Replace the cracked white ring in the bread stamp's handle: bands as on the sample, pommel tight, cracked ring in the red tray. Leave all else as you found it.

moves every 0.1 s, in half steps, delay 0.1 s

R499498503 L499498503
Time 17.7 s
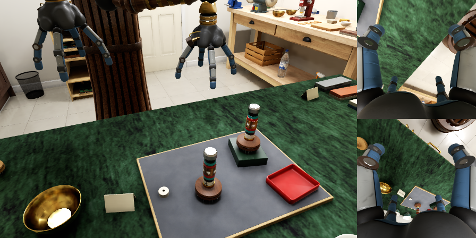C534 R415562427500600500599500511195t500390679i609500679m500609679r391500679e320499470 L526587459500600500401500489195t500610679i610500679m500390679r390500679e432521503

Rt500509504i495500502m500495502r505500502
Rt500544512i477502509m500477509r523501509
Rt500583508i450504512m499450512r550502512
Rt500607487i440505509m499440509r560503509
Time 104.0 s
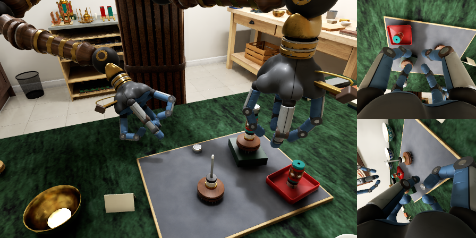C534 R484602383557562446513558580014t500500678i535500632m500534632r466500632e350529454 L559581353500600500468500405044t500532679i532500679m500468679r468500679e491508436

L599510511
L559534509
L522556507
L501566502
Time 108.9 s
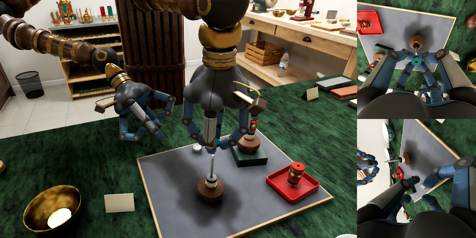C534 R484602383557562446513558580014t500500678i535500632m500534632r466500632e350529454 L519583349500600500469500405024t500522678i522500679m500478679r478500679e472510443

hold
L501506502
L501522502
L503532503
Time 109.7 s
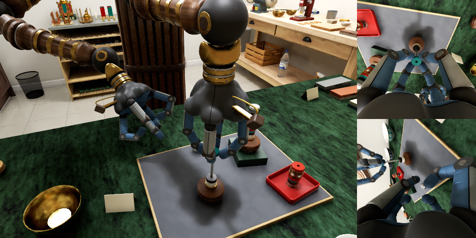C534 R484602383557562446513558580014t500500678i535500632m500534632r466500632e350529454 L519591349500600500469500405024t500522678i522500679m500478679r478500679e473514444

L501504502
hold
L501498504
hold
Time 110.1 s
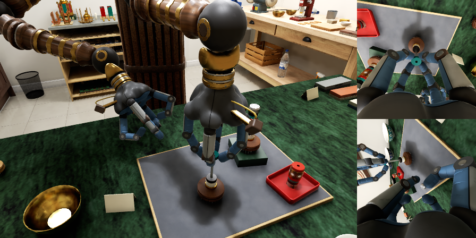C534 R484602383557562446513558580014t500500678i535500632m500534632r466500632e350529454 L519592349500600500469500405024t500522678i522500679m500478679r478500679e474514444

L501510504
L501532504
L503550501
L503560501
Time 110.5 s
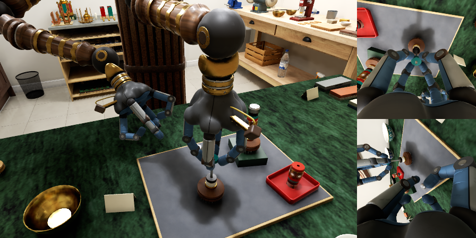C534 R484602383557562446513558580014t500500678i535500632m500534632r466500632e350529454 L519597349500600500469500405024t500522679i522500679m500478679r478500679e474515444

L501558504
L501548504
L501530504t500498499i497500499m500504499r503500499
L501512504t500501500i499500500m500501500r501500500
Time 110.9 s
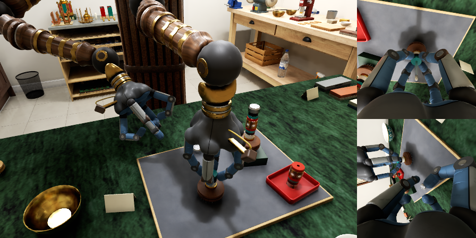C534 R484602383557562446513558580014t500500678i535500632m500534632r466500632e350529454 L519609349500600500469500405024t500522679i522500679m500478679r478500679e477522444

Li501500500m500499500r499500500
Lt500501500i502500500m500498500r498500500
Lt500502499i502500499m500497499r498500499
Lt500503500i503500500r497500500
L501480502500498500500t500504500i504500500m500495500r496500500e506486493
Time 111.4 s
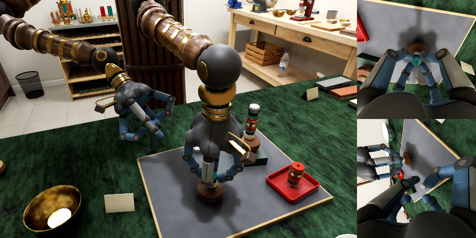C534 R484602383557562446513558580014t500500678i535500632m500534632r466500632e350529454 L519610349500600500469500405029t500524679i524500679m500476679r476500679e478523445

L501448502t500506500i507500500m500493500r493500500e497470493
L499416503t500505500e493460492
L501390504e489450494
L512396504e501452487
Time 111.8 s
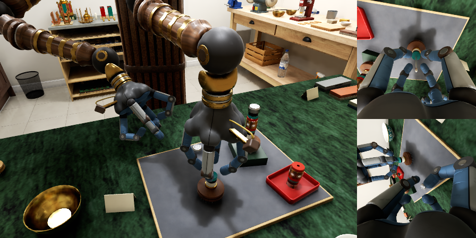C534 R484602383557562446513558580014t500500678i535500632m500534632r466500632e350529454 L519600349500600500469500405041t500530678i530500678m500470679r470500679e475517444

L530424506e516468485
L561456508e536482477
L594482511e554496475
L618496512e570500471
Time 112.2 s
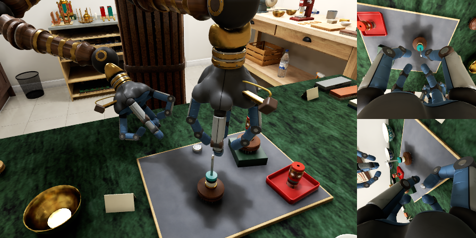C534 R484602383557561446513558580014t500500678i535500632m500534632r466500632e350529454 L529582350500600500469500405043t500531679i532500679m500468679r468500679e478509441

L625500514500502500500e576500470
L625498514e582500473
L626498515e587502475
L617500515e585502480
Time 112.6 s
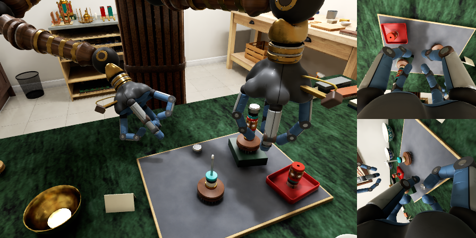C534 R484602383557562446513558580014t500500678i535500632m500534632r466500632e350529454 L556582353500600500468500405043t500531679i532500679m500468679r468500679e494509435

L604506513e582504483
L573524510
L534550506
L508564503
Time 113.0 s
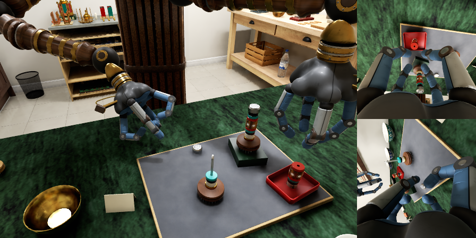C534 R485602383557562446513558580014t500500678i535500632m500534632r466500632e350529454 L576587355500600500468500405043t500531679i532500679m500468679r468500679e507512433

L497566503
L497548503
L500520504
hold
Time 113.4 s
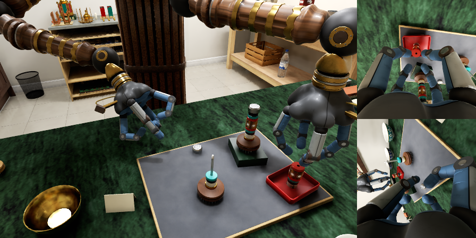C534 R484602383557562446513558580014t500500678i535500632m500534632r466500632e350529454 L576599355500600500468500405044t500531679i532500679m500468679r468500679e508517434

hold
L499498503
hold
L499498503
L498498501
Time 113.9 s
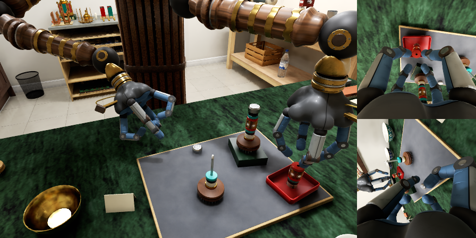C534 R484602383557562446513558580014t500500678i535500632m500534632r466500632e350529454 L576599355500600500468500405044t500531679i532500679m500468679r468500679e508518435

hold
hold
hold
L500520504
